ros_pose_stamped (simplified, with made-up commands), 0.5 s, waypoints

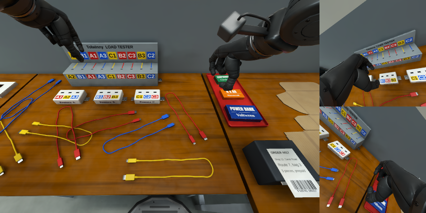R 489 -171 200, 0 0 -100, 99 15 0, 26, tips 17 18 107, 17 73 108, 6 44 75, -10 40 66, -21 39 60. L 551 238 259, 12 -12 -99, -94 -34 -7, 22, tips 15 -20 124, 16 -72 125, 6 -43 75, -10 -40 66, -22 -39 60. Base. Head 0 36. Camera 201 0 423, 64 0 -76, 0 -100 0
right_pose: {position: {x: 0.4889, y: -0.1711, z: 0.1999}, orientation: {x: 0.653, y: 0.758, z: -0.001, w: 0.002}}
right_gripper: {position: 0.0260}
right_thumb: {thumb_x: 0.0166, thumb_y: 0.0175, thumb_z: 0.1074}
right_index: {index_x: 0.0165, index_y: 0.0734, index_z: 0.1078}
right_middle: {middle_x: 0.0063, middle_y: 0.0436, middle_z: 0.0746}
right_ring: {ring_x: -0.0102, ring_y: 0.0397, ring_z: 0.0660}
right_little: {little_x: -0.0215, little_y: 0.0393, little_z: 0.0600}
left_pose: {position: {x: 0.5510, y: 0.2377, z: 0.2590}, orientation: {x: 0.814, y: -0.575, z: 0.085, w: 0.014}}
left_gripper: {position: 0.0224}
left_thumb: {thumb_x: 0.0152, thumb_y: -0.0200, thumb_z: 0.1244}
left_index: {index_x: 0.0157, index_y: -0.0717, index_z: 0.1253}
left_middle: {middle_x: 0.0061, middle_y: -0.0431, middle_z: 0.0748}
left_ring: {ring_x: -0.0102, ring_y: -0.0397, ring_z: 0.0664}
left_little: {little_x: -0.0215, little_y: -0.0389, little_z: 0.0599}
base: {forward: 0.0000, left: 0.0000, turn_left: 0.000}
head: {pan: 0.000, tilt: 0.627}

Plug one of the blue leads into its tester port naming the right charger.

right_pose: {position: {x: 0.4739, y: -0.1183, z: 0.1304}, orientation: {x: 0.598, y: 0.802, z: 0.000, w: -0.001}}
right_gripper: {position: 0.0204}
right_thumb: {thumb_x: 0.0166, thumb_y: 0.0221, thumb_z: 0.1067}
right_index: {index_x: 0.0172, index_y: 0.0671, index_z: 0.1077}
right_middle: {middle_x: 0.0061, middle_y: 0.0432, middle_z: 0.0747}
right_ring: {ring_x: -0.0106, ring_y: 0.0396, ring_z: 0.0669}
right_little: {little_x: -0.0212, little_y: 0.0394, little_z: 0.0600}
left_pose: {position: {x: 0.5228, y: 0.2440, z: 0.2426}, orientation: {x: 0.877, y: -0.456, z: 0.025, w: 0.149}}
left_gripper: {position: 0.0130}
left_thumb: {thumb_x: 0.0153, thumb_y: -0.0286, thumb_z: 0.1240}
left_index: {index_x: 0.0158, index_y: -0.0642, index_z: 0.1249}
left_middle: {middle_x: 0.0062, middle_y: -0.0436, middle_z: 0.0742}
left_ring: {ring_x: -0.0103, ring_y: -0.0398, ring_z: 0.0664}
left_little: {little_x: -0.0208, little_y: -0.0390, little_z: 0.0599}
base: {forward: 0.0000, left: 0.0002, turn_left: 0.000}
head: {pan: -0.003, tilt: 0.627}
